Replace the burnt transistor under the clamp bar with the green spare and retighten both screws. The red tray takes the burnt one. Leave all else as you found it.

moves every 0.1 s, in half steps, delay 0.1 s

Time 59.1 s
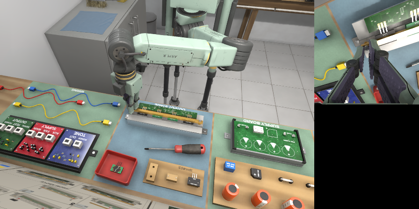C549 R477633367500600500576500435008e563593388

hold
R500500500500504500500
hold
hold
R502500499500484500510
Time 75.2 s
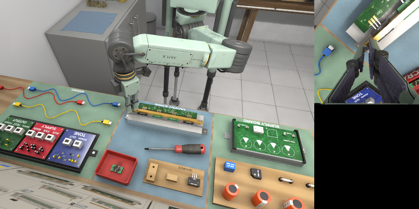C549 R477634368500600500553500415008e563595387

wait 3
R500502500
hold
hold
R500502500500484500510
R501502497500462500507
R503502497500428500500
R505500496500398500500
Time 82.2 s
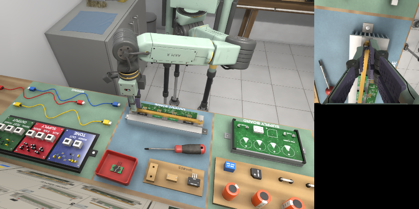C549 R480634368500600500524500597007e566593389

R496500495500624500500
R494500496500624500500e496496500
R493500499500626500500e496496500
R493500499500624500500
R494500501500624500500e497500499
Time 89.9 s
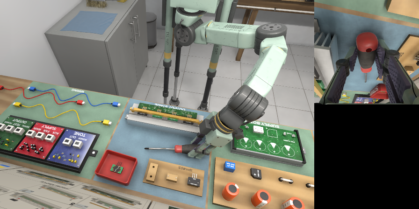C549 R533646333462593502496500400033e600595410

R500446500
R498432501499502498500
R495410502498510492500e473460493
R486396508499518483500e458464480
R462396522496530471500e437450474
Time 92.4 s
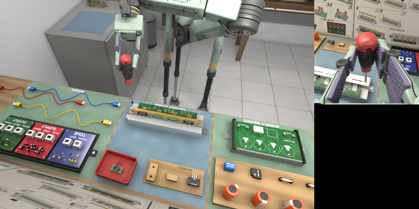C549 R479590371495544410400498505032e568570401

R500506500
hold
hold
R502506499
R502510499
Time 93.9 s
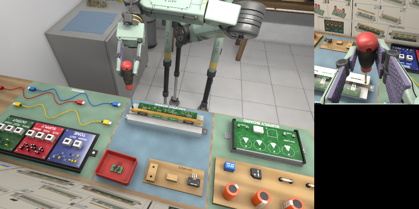C549 R479595371494543410400498506032e569572400

R503508497502530499500
R504510498500538500500
R503510497501536497500
R503510497501536497500
R503510497502536499500
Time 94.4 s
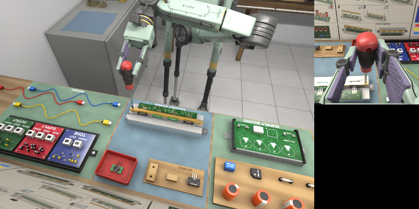C549 R479595371471542414405498531032e582582401

R503510497502538499500
R501510497501538497500
R503510497501538497500
R503510497501538497500
R503508497501538497500
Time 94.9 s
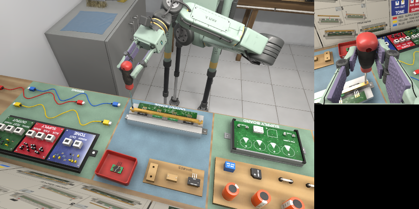C549 R480595371445542428420498560032e596601404

R501508497501538497500
R500508496501538497500
R500508496501540497500
R501508497499540498500
R501508497499540498500
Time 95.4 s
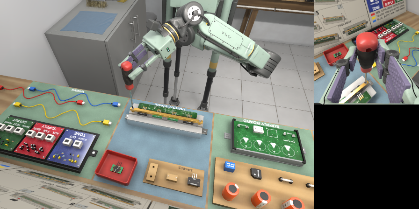C549 R481595370425542449443498582032e602618407

R500508496499540498500
R500508496499538498500
R499508498499524498500
R497508499499512498500
hold
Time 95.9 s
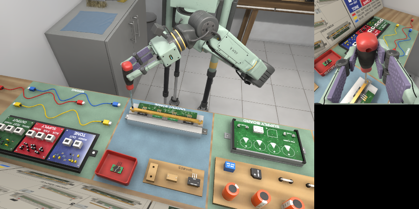C549 R482595369414542470466498594032e600628406

hold
R497494499
R500478500499502498500
R514460498499494498500
R538444496498482501500
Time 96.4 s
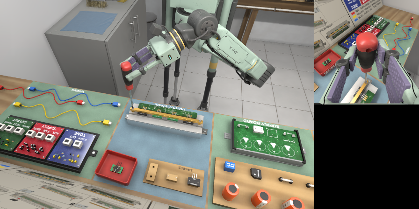C549 R481594369415544471466498594032e599627405

R567464492500466500500
R580492483500454500500
R592500480500444500500
R595500481500438500500
R590502481500436500500
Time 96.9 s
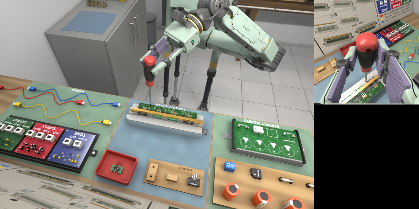C549 R500587365432543441434498575032e610617416

R588502480500436500500
R592500480500436500500
R592500480502438499500
R587500478502444499500
R582502478501450497500
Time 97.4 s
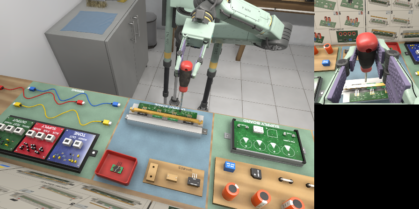C549 R524587360474543413404498528032e618604431

R569508482499462498500
R553514487500474500500
R530522493500486500500
R510524498
R500516500500498500500
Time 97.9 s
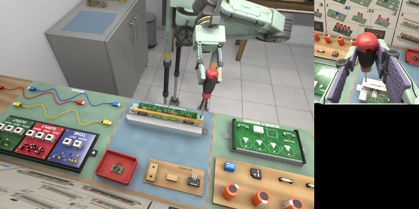C549 R538590356497542409400498503032e620598437

hold
R500500500502500499500
hold
hold
R500502504
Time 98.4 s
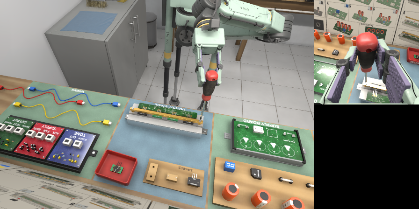C549 R538592356497543410400498502032e620599437

R501506506
R502508504
R500506500
R500506500
R500506500
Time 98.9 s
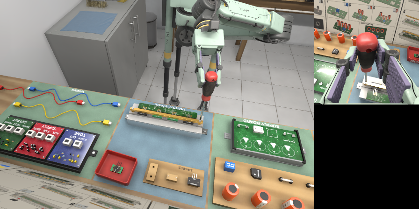C549 R538593357497543410400498502032e620600437

R500508500
R500508500
R500508500
R500508500
hold
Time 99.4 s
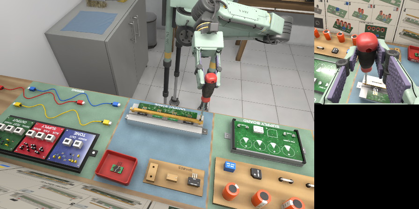C549 R538595357497543410400498502032e620600437

hold
hold
R501508497500516500500
R504510498502530499500
R505510498501538502500
R504510498502538499500
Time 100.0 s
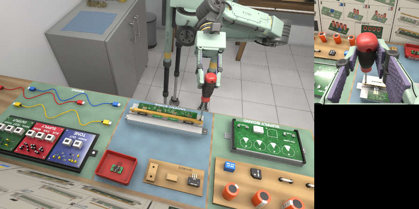C549 R538595357488542410401498512032e623607440

R503510497502538499500
R505510496502540499500
R503508497502540499500
R502508495502540499500
R502508495502538499500
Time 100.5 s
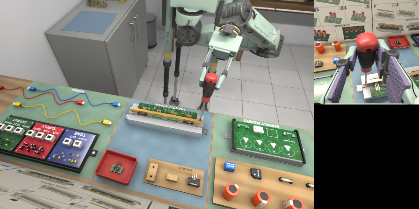C549 R539595357458542419411498545032e625625445

R502508495502538499500
R500508496502538499500
R500508496499540498500
R500508496500540500500
R500508496500540500500
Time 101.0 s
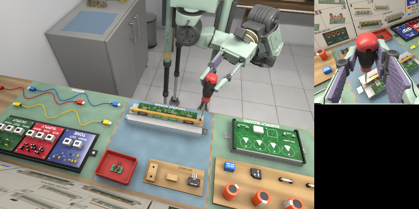C549 R540595356434542438431498572032e622634441

R500508496500542500500
R500508496500542500500
R498508496500540500500
R498508495500540500500
R498508495500540500500
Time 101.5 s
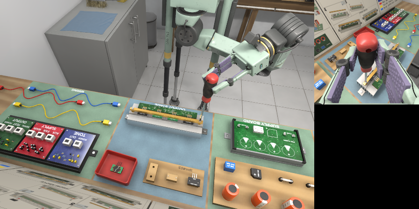C549 R541595355417542464459498591032e617637431

R498508495500540500500
R496508495499542498500
R497508497499538498500
R497508497500526500500
hold
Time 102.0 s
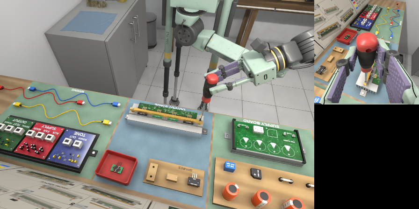C549 R541595354410542493491499600032e611634419

hold
hold
R497492499
R497478499501500497500
R496464500500486491500
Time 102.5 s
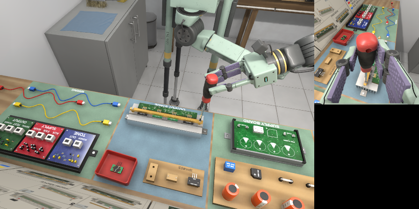C549 R541595354410543497495498600032e610633418

R498452501500468485500
R496470495505448473500
R492484486510434469500
R491492484514428467500
R490500483519426469500
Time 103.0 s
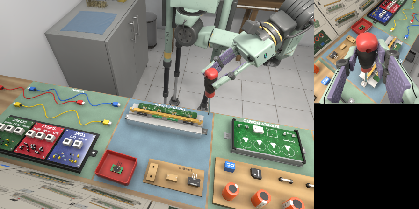C549 R539587352428561466456498590032e616618424

R489510481522426472500
R489516481526428475500
R489520481529428478500
R491522480531426481500e441410467
R493526479534428487500e433454436
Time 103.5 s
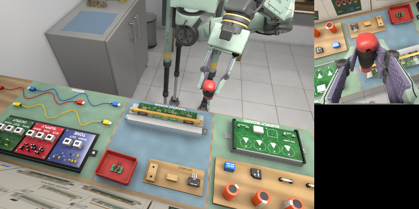C549 R536590347474583451410498544032e612586430

R489530476536426492500e426462428
R489532476535428495500e427460441
R490534478535428499500
R493540479536426506500
R495542478535428510500
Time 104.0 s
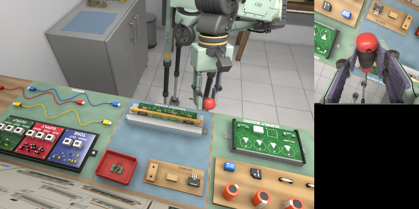C549 R534598341504597475402499479032e594575415

R494544477533428516500
R494548477529428520500
R496554477526430523500
R497560479523428527500
R499566483520428530500
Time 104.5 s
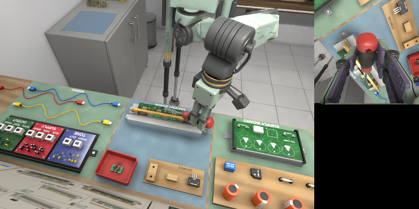C549 R532611335494600504437499423032e584578404

R500570487517430532500
R502574490512432532500
R502576495507440530500
R502572499503460521500
R502572499501480513500
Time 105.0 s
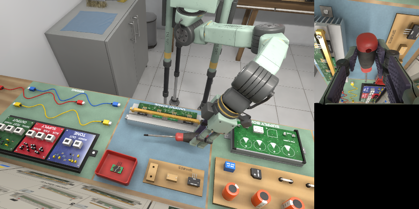C549 R532631332465593503491500400032e596592407

R500566500
R501558502
R501540502
R500528500
R500514500
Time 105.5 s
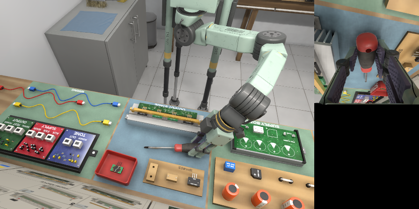C549 R533645332461592502495500400032e601601409

hold
hold
hold
R500500500500500500513
hold
hold
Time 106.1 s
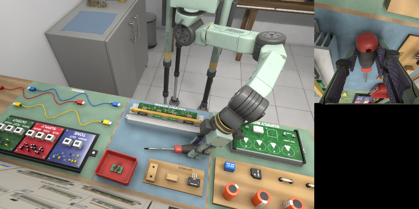C549 R533646332462592502495500400035e601601409

hold
hold
hold
R500490500
R500472500e497496499
R500452500
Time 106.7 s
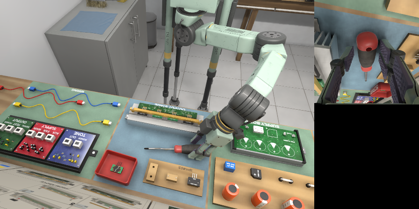C549 R533645332461592502495500400046e601601409

R500436500
R500420504497502497535
R499408512490504493500
R499410531483510488500
R502422556477514484500
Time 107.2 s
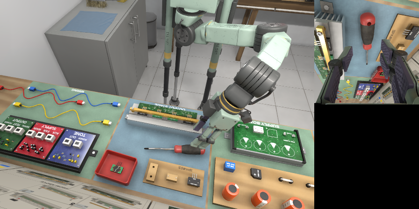C549 R532625334464593498493496400054e599593410

R502444576476516480500e532466556
R502462582475516479500e537490551
R502476582477516478500e533490553
R503480584477518478500e529484555
R501478590478518477500e526498543
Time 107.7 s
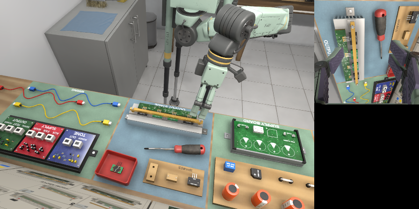C549 R533613354481596480477476406081e607584423

R501478590478518477500e522500538
R501482585481514478500e516490541
R502480582485512481500e513482543
R502484567491510484500
R502488552495506489500
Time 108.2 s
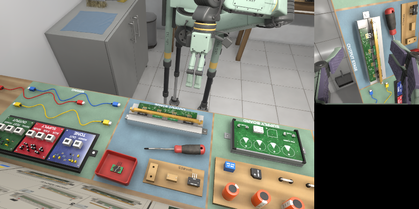C549 R534608376495593464459465416081e612581435

R502494532498504495500
R500496515
hold
hold
hold
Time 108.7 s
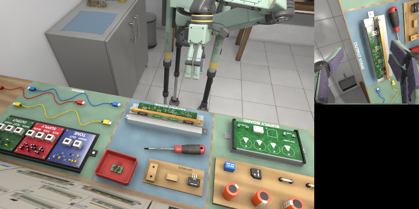C549 R534606382498592462456465418081e613580440

hold
hold
hold
hold
hold
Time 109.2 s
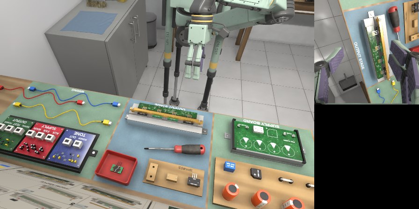C549 R534606382498592462456465417081e613580439

hold
hold
hold
hold
hold
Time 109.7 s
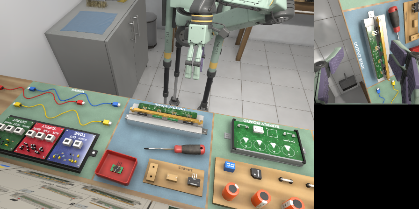C549 R534606382498592462456465417081e613580439

done
